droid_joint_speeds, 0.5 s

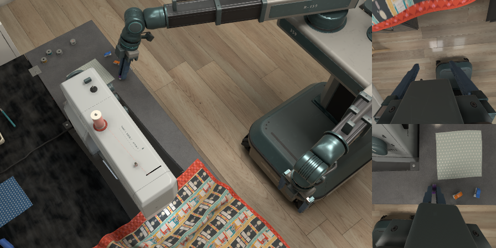R joints 26 123 137 8 -71 -23, 728 -462 19, 35 -2 -94, -7 -100 0, 10. L joints 7 30 69 0 -90 -7, 545 233 4, 0 0 -100, 0 -100 0, 80. Torso joints 514. Camera 1016 380 1190, -27 -40 -88, -82 58 -2

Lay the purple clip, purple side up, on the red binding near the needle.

[-0.14, -0.068, -0.069, 0.16, 0.41, -0.01, 0.90, 0.00, 0.000, 0.000, 0.00, 0.00, 0.00, 0.00, 0.000]
